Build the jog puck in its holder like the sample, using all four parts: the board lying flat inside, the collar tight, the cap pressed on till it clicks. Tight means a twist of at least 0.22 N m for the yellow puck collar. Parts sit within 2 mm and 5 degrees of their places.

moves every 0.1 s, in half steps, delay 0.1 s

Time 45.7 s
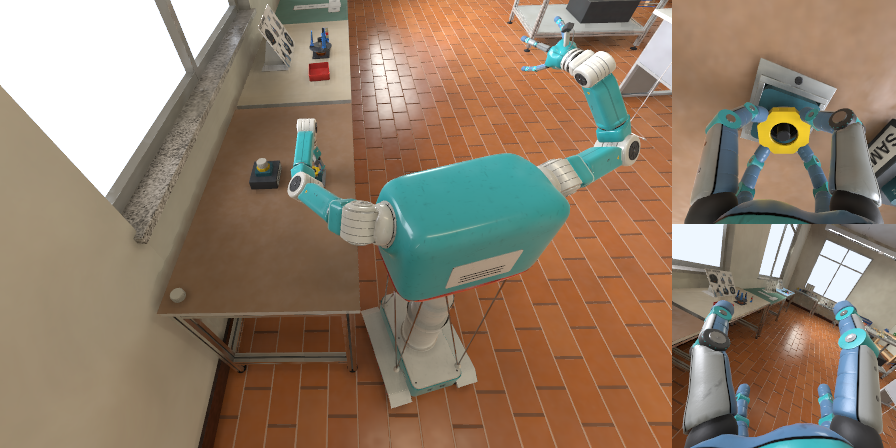C551 R655615515476508597590540519126t500427623i572500623m500572623r428500623e709668446 L461726508499600500457499410049t500531623i531500623m500469623r469500623e462683436

L501496498m502521492
Lm502521492
Lm502521492
L500498500m502521492
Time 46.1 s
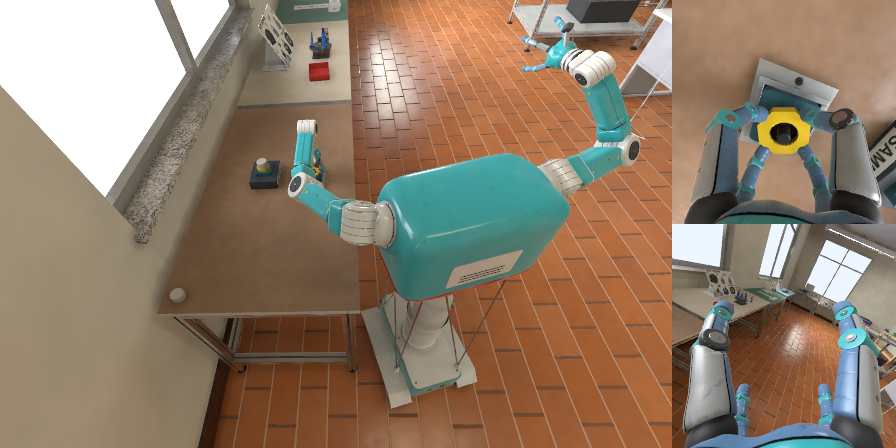C551 R655615515476508597590540519126t500427623i572500623m500572623r428500623e709668446 L461727508499600500457499410049t500531623i531500623m500469623r469500623e462683436

L500500500499500497500m502521492
L501502498m502521492
Lt500485494m502521492
L501500498m502521492
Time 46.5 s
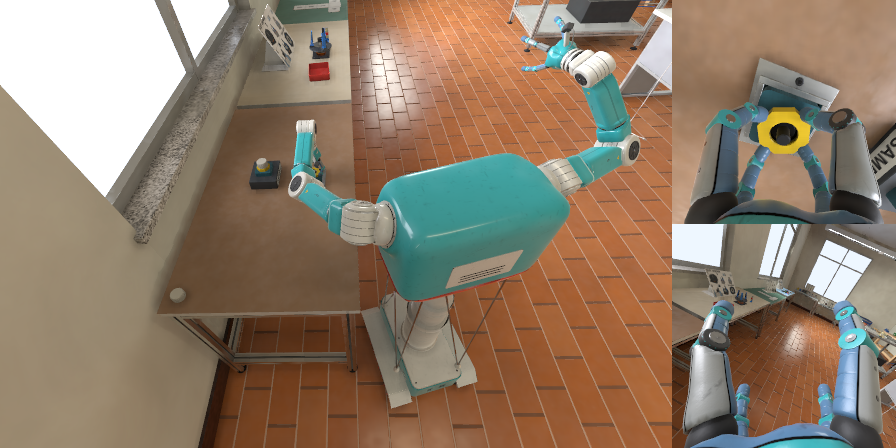C551 R655615515476508597590540519126t500427623i572500623m500572623r428500623e709668446 L461727508500600499457499410049t500531623i531500623m500469623r469500623e462683436

Lm502521492
L501500498m502521492
L501500498m502521492
Lm502521492
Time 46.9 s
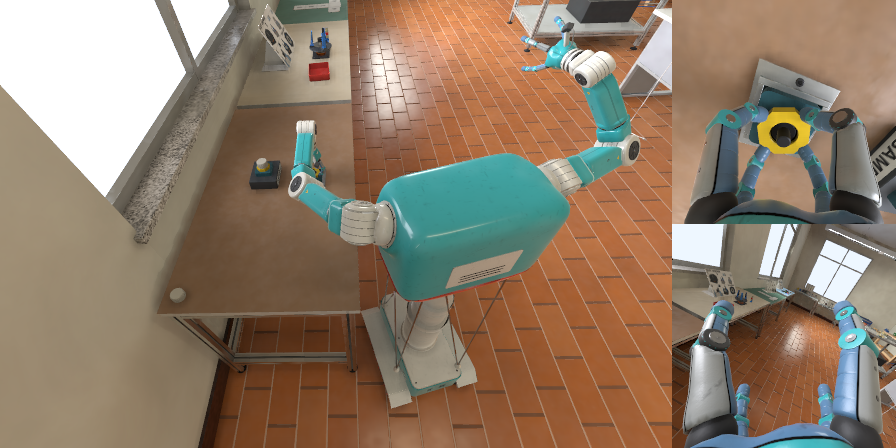C551 R655615515476508597590540519126t500427623i572500623m500572623r428500623e709668446 L461728508500600499457499410049t500531622i531500623m500469623r469500623e462684436

Lm502521492
Lm502521492
Lm503521492
L500500500500502500500m503521492
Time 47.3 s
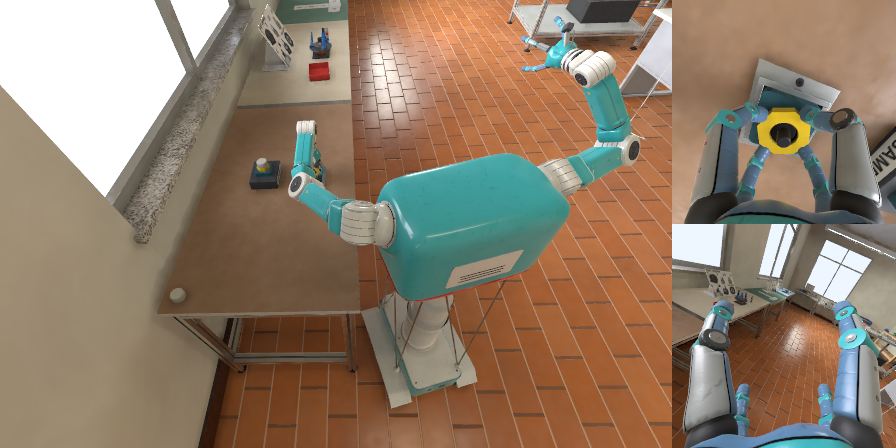C551 R655615515476508597590540519126t500427623i572500623m500572623r428500623e709668446 L461728508500600499457499410049t500531622i531500623m500469623r469500623e462684436

L500500500500522500500m503521492
L501500498500550500500m503521492
L500500500500578500500m503521492
L500500500500600500500m503521492
